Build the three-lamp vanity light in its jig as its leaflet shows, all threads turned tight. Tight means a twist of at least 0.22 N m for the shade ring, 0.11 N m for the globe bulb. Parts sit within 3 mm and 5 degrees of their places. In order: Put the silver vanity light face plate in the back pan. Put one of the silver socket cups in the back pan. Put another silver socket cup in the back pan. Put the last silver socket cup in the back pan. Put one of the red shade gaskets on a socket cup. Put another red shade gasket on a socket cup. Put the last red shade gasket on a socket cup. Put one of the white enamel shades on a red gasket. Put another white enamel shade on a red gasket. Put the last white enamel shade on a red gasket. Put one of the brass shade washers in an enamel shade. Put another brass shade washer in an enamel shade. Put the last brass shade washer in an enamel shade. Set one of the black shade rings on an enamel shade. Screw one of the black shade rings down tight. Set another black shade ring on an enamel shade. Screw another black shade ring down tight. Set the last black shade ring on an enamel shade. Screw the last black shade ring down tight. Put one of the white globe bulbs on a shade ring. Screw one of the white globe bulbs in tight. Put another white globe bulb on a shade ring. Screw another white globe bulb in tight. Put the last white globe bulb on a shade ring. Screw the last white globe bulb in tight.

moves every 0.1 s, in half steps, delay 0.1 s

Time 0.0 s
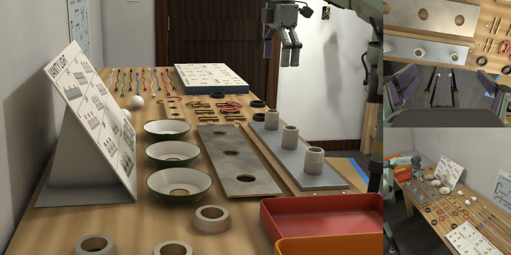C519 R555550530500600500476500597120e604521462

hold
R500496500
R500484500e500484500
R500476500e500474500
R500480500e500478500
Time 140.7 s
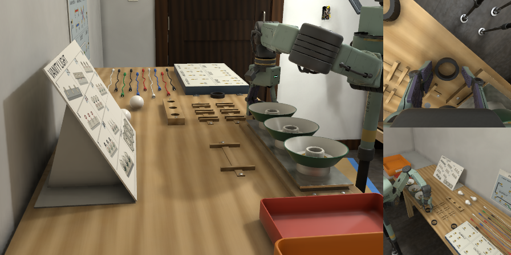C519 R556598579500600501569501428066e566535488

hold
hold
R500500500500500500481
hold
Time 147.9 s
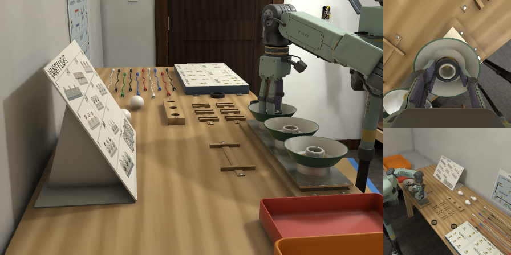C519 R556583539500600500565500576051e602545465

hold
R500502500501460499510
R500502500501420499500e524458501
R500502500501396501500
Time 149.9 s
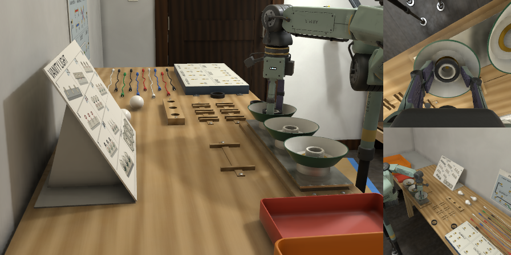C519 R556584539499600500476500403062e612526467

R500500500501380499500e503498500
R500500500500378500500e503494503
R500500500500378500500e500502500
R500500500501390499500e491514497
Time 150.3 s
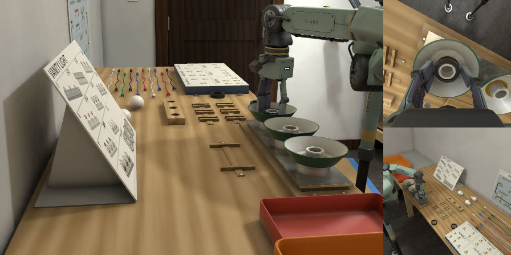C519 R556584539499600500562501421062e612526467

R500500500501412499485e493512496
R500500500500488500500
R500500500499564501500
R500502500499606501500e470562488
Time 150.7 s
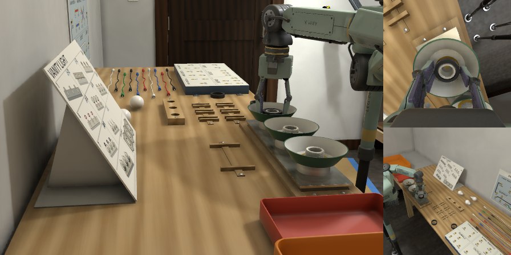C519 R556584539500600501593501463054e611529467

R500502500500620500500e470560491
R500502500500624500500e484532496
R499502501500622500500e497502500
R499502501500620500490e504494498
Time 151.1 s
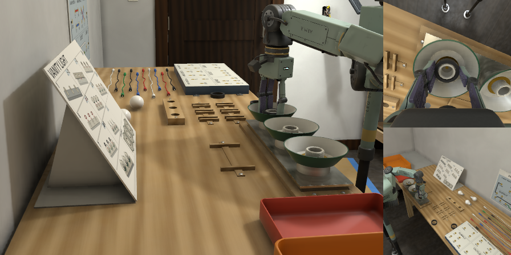C519 R556584539500600500535500406052e606539465

R499502501499620501500e497502500
R500502500499622501500e503496500
R500502500500624500500e497504500
R500502503499620501500e494506500
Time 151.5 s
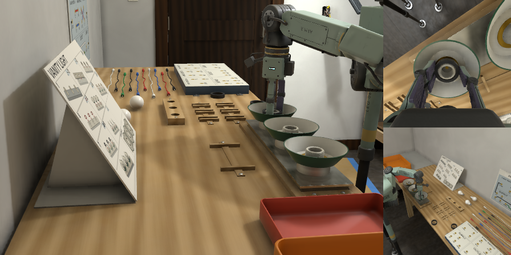C519 R556584539500600501449500414052e606539465

R500502503500624503500e501498501
R501502501500624503500e503496503
R501502501499622501500e497504500
R501502501500622503500e500504500
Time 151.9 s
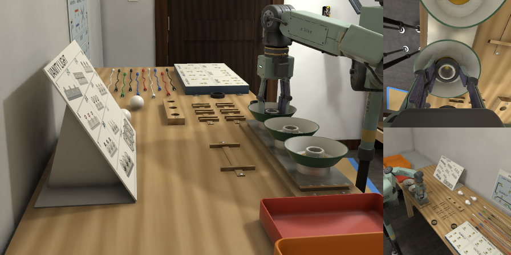C519 R556584539500600501401500486052e606539465

R501502501500622503500e503500500
R501502501500624503500e504502498
R501502501500620503500e507496498
R501502501501620501500e503506497
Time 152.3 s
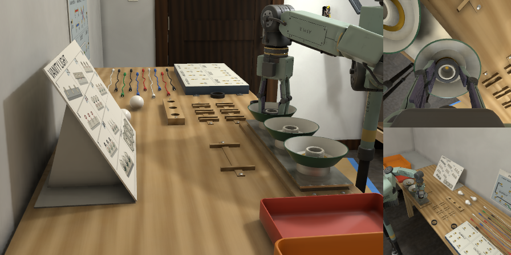C519 R556584539500600500428500569052e605539465

R503502500501622501500e503510497
R503502500501624501500e508502497
R501502499501624501500e501510499
R501502499500614500500
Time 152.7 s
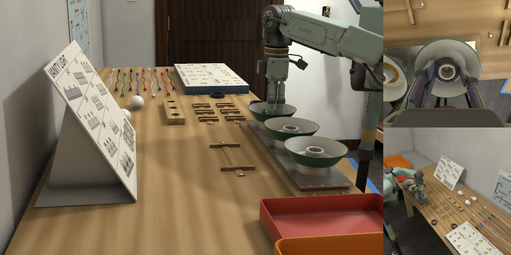C519 R556584539500600500510500600052e605539465

R501502499500604500500
R501502499500564500500
R500502500500524500500
hold
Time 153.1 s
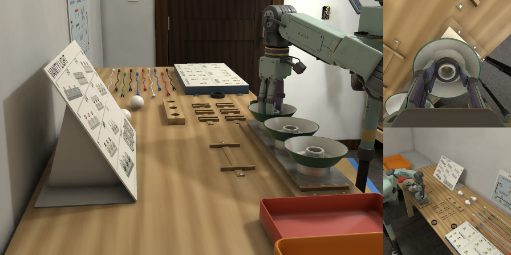C519 R556584539499600500571500570052e602547464

hold
R501502499501466499510
R501502499501432499509e521464501
R500500500500404500500
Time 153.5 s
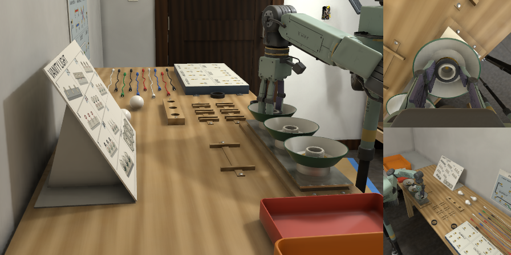C519 R556584539500600501567500574053e602546464

R500498500500388500500
R500500500500380500500e533436509
R500500500501376499500
R500498500501376499500e527448512
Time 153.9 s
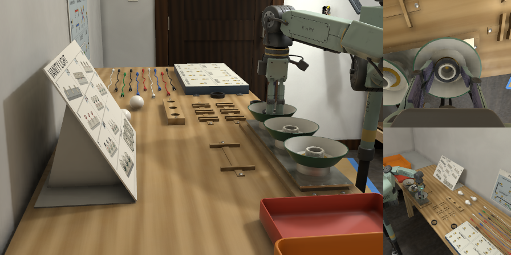C519 R556584539500600500495500600061e608534466

R500498500501380501500e516472507
R499500499500378500500e506494500
R500500500500380500500e499504499
R500500500501378499500e501498501
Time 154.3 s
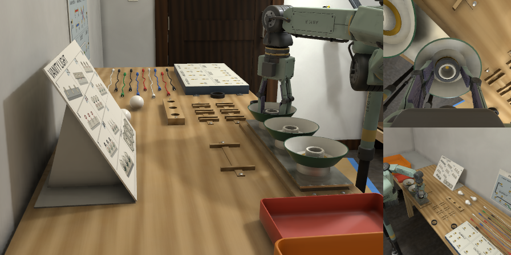C519 R556584539500600500419499558061e612526467

R500500500500380500500e503496500
R500500500500378500500e499504499
R500500500500378500500e500500500
R500500500501378499500e501500499
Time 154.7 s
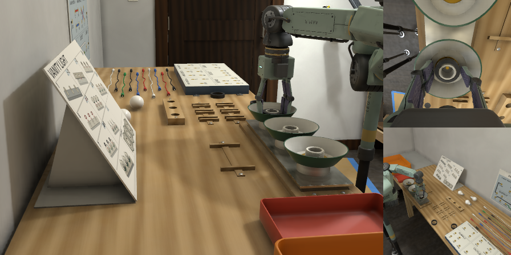C519 R556584539500600500404500472061e612527467

R500500500501378499500e499504499
R500500500500380500500e497508497
R500500500500376500500e500500500
R500500500500378500500e501496501
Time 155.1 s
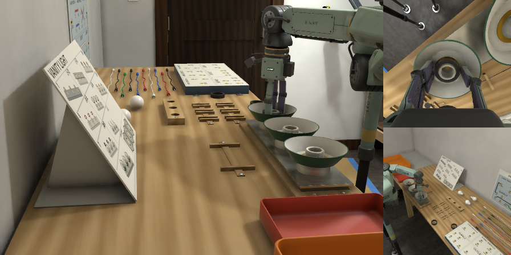C519 R556584539500600501461501408061e612527467

R500500500500380500500e500500500
R500500500501380499500e500502500
R500500500501382499500e500502500
R500500500500398500500e494510497
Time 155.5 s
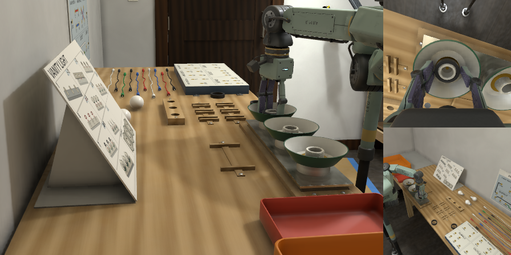C519 R556584539500600501549501413061e612527467

R500500500500424500485
R500500500500484500500e493510499
R500500500500546500500
R500502500500590500500
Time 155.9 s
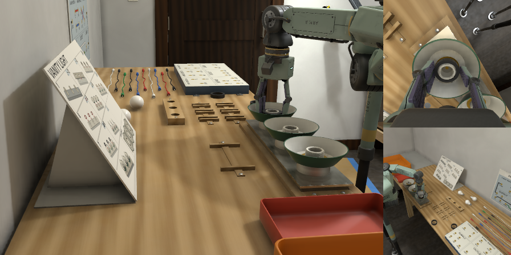C519 R556584539499600501585501447054e611528467

R500502500500610500500
R500502500499622501500e474552492
R500502500499626501500e484530496
R500502500500624500490e496504502
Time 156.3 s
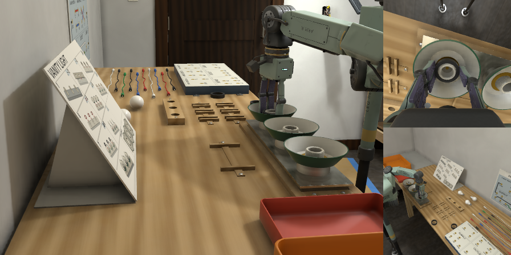C519 R556584539499600501526501403052e606539465

R500502500500620500500e504492501
R500502500499622501500e499500501
R500502500499620501500e499498501
R499502501499624501500e500496500
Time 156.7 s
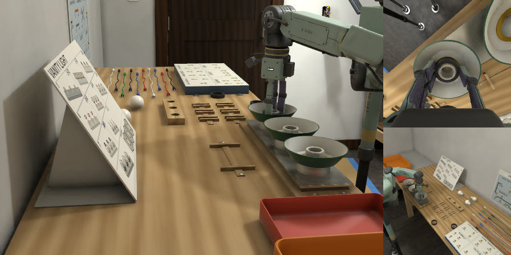C519 R556584539500600501440501420052e606539465

R499502501499624501500e499500499
R500502500500620503500e503500500
R501502501500622503500e501506499
R501502501500622503500e499508499
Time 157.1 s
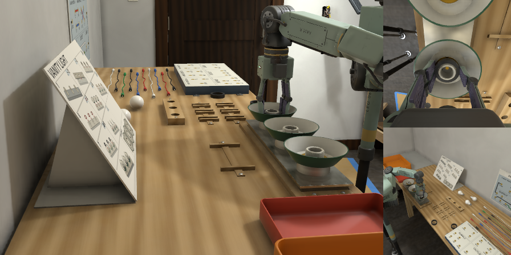C519 R556584539501600501400501498052e606539465

R501502501500622503500e504500498
R501502501501620501500e507496498
R501502501501622501500e504504498
R501502501501624501500e504504498
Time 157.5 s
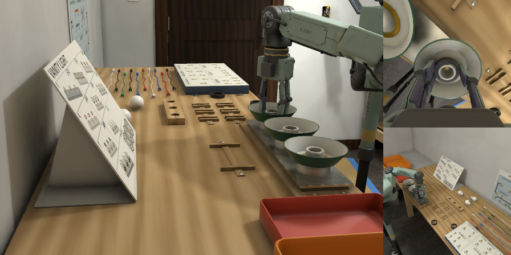C519 R556584539500600500435500576052e605539465

R501502501501622501500e503508497
R500502500501622501500e501508499
R500502500500622500500e490526496
R500502500500604500500
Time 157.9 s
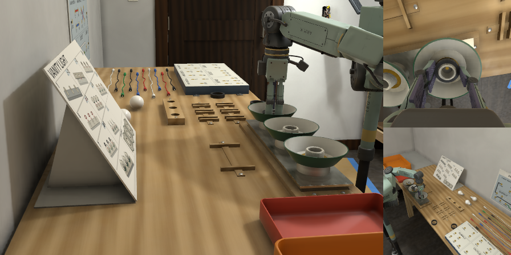C519 R556585539499600500520500598052e605540465

R500502500500582500500
R500502500500546500500
R500502500500518500500
hold
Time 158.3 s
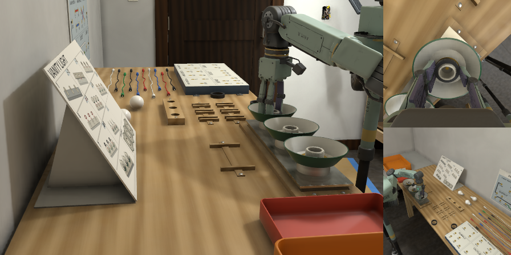C519 R556585539499600500572500570052e602547464

hold
R500502500500464500510
R500502500500426500509e520458502
R500500500501400499500
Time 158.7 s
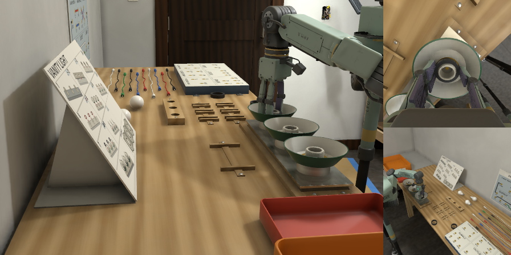C519 R556585539499600500566500575052e602546464

R501498499501384499500
R501500499500380500500e533436509
R500500500500378500500
R500498500500380500500e527450509
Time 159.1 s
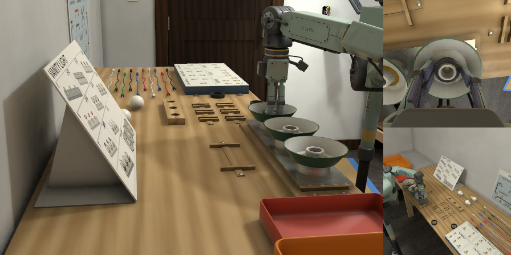C519 R556585539500600500491500600061e608534466

R500500500503378500500e517472508
R500500500503378500500e507494501
R500500500500378500500e499504499
R499500501500378500500e499498501
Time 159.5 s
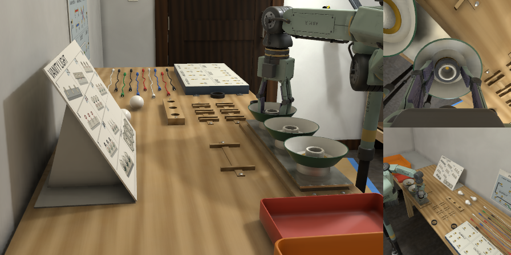C519 R556585539500600501417499556061e612527467

R500500500500376500500e501498501
R500500500501380499500e499504499
R500500500501380499500e500500500
R500500500500378500500e500500500
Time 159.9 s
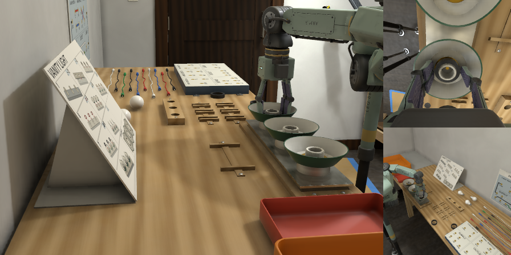C519 R556585539500600501405500470061e612527467

R500500500500376500500e499506499
R500500500500378500500e496510496
R499500499501380499500e500500500
R500500500501378499500e500496503
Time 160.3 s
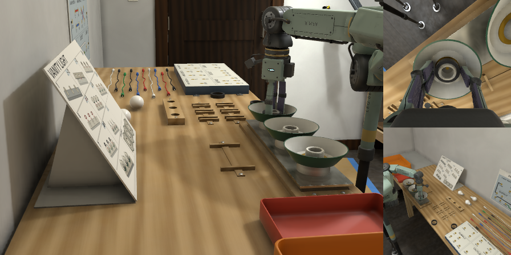C519 R556585539499600501464500407061e611527467

R500500500500376500500e500500500
R500500500500378500500e500500500
R500500500500380500500e500500500
R500500500501394499500e494512497
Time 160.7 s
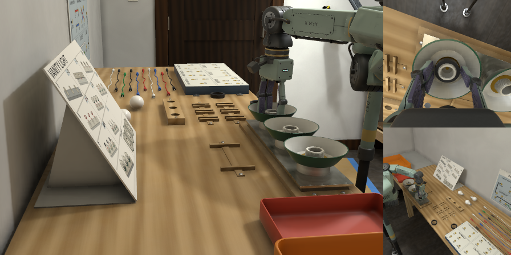C519 R556585539499600501551501414061e612527467

R500500500501420499485
R500500500500496500500e493516496
R500500500499572501500e477546489
R500500500500612500500
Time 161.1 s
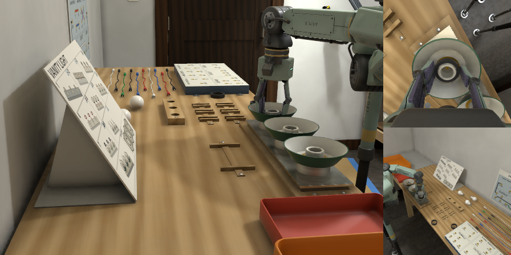C519 R556585539499600501585501447054e611528467

R500502500500620500500
R500502500499616501500e486526498
R500502500499618501490e493514499
R500502500500616500500e497506500
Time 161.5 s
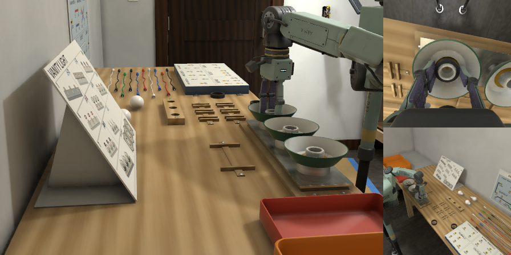C519 R556585539499600501518501402052e606539465

R500502500500618500500e504492501
R500502500499618501500e499498501
R500502500499616501500e499504499
R500502500499618501500e503490503
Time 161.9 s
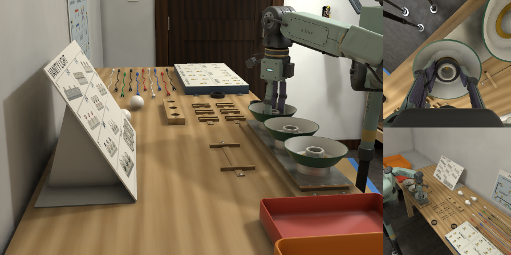C519 R556585539500600501437501422052e606540465

R500502500499618501500e499500501
R500502500499616501500e497502500
R500502500500616503500e501504499
R500502500500618503500e501504499
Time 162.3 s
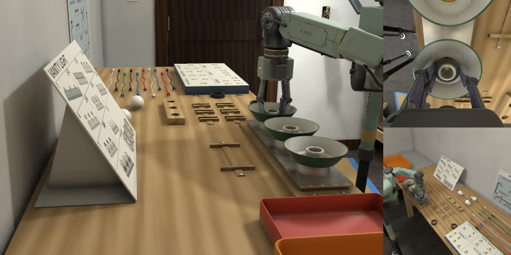C519 R556585539501600501400501498052e605540465

R500502500500618503500e506496500
R500502500500618503500e501502499
R500502500500616503500e503504497
R500502500502618504500e504506498
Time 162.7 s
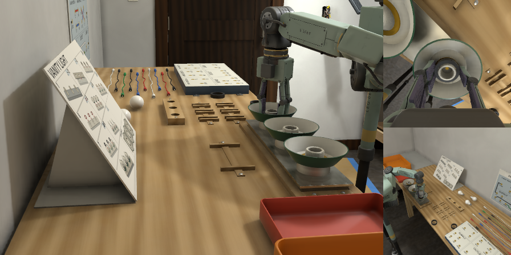C519 R556585539501600500433500574052e605539465

R500502500502614504500e504508498
R496502499501600501500e497514497
R500502500500492500490e500500500
R504500501499454499490
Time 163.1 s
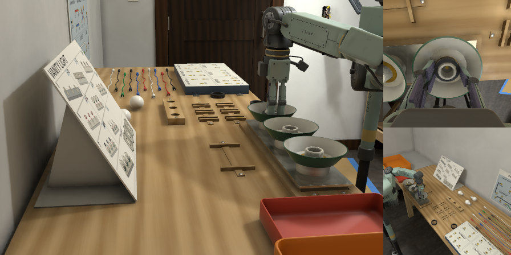C519 R556585539499600501504499600053e606540464

R506500500499478499490
hold
hold
R504500501501508499500
R504500501501516499500
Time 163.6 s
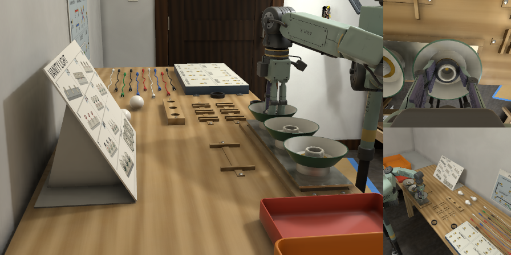C519 R556585539499600500485500599051e606539465

R503500500501522499500e500504500
R503500500499522499500e501492501
hold
R503500500500508500500
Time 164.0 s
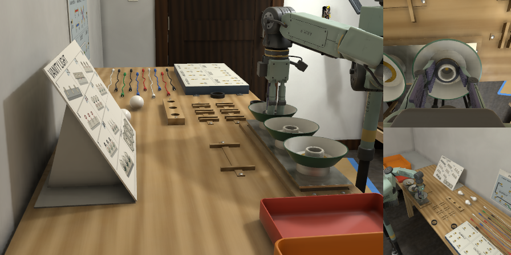C519 R556585539500600500495500600052e606539465

hold
hold
R503500500500504500512
hold
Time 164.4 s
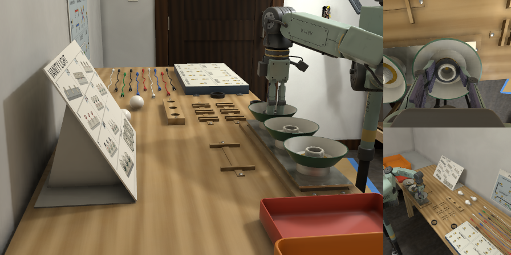C519 R556585539499600500497500600052e606539465

hold
hold
hold
hold
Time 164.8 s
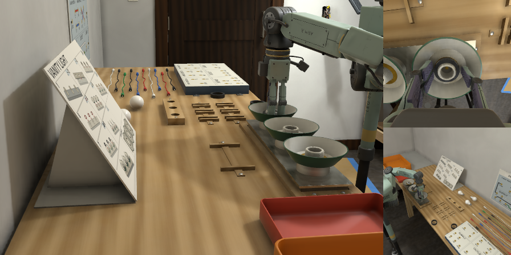C519 R556585539499600500499500600064e606540465

R499472507
R500446520499494499500
R501440551500470500503e471428530
R502452579500444500500e460410545
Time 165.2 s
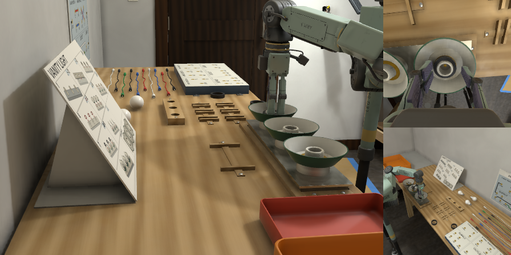C519 R556579541500600500497500600064e604536466

R504466600500428500500e431428555
R504480609501426499500e407464560
R503494613503426500500e393484566
R504506617503426500500e389494576
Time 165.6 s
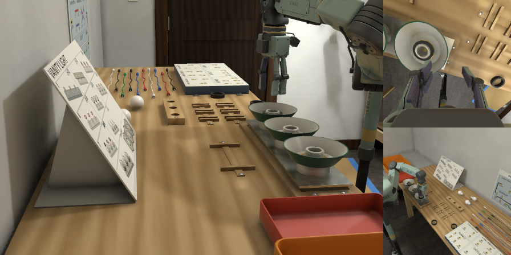C519 R557572560500600499453500588067e590521477

R506518616501426501500e386510585
R504528612501426501500e385530592
R503532613503426500500e398528599
R504534614503428500500e413520605
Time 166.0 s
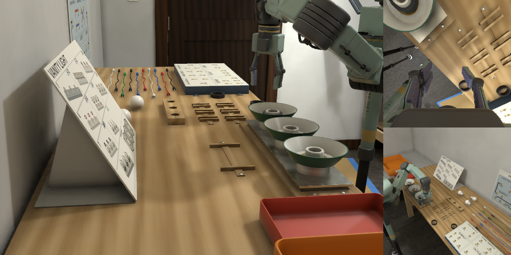C519 R558575585499600499414500551067e566523495

R505530607501432501500e428520605
R505528599501436501500e440522601
R504528586501444501500e453524587
R503526569503454500500e472512570
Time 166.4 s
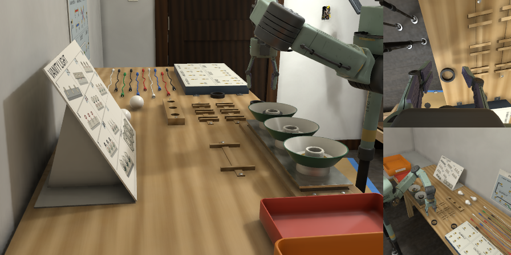C519 R559581607499600499400500502067e550526518

R501528551503466500500e486502547
R499532533501478501500e491504530
R499528516
R500520506
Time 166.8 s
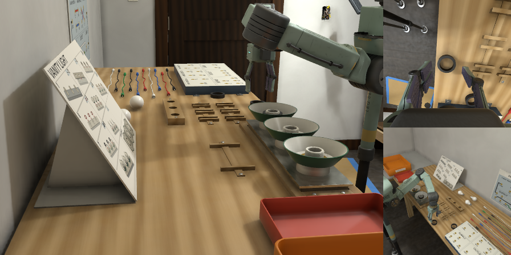C519 R560587619499600500403499476067e546528530

R500510500
R500506500
hold
hold
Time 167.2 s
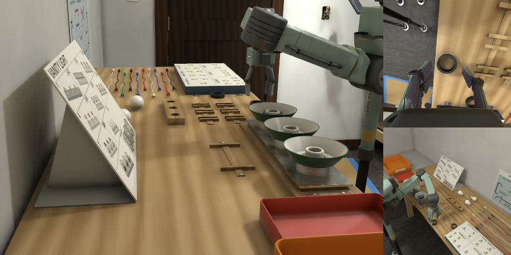C519 R560590620499600500403499475067e545529531

hold
R501518499
R500536497
R499538499
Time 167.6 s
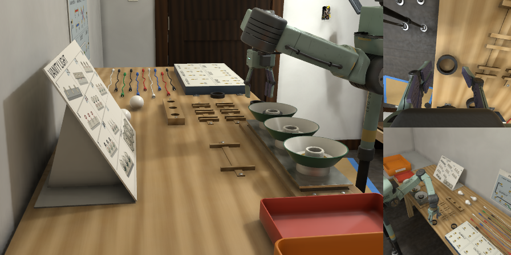C519 R560593620499600500403499475067e545530530

R500530500501500499500
R501520501
R500512500
R500506500
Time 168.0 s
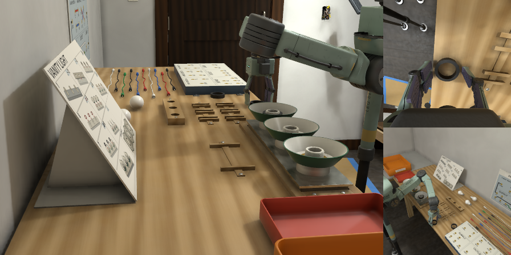C519 R560598620500600500403500475067e544533530

hold
hold
R500500500500500500481
hold
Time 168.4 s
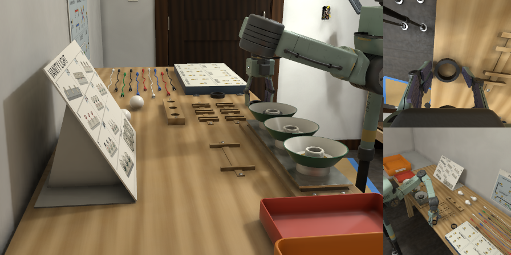C519 R560599619500600500403500475067e544533530

hold
hold
hold
hold
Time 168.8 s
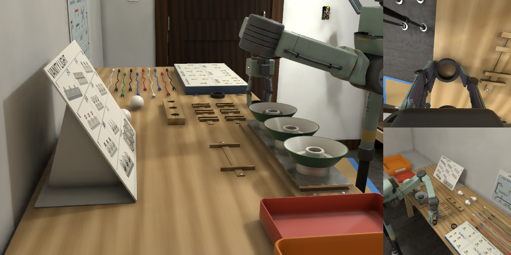C519 R560599620500600500403500476052e544533530

R500500500500500500493
R500500500500500500504
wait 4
R500472489500494500500
R499446472500484500500
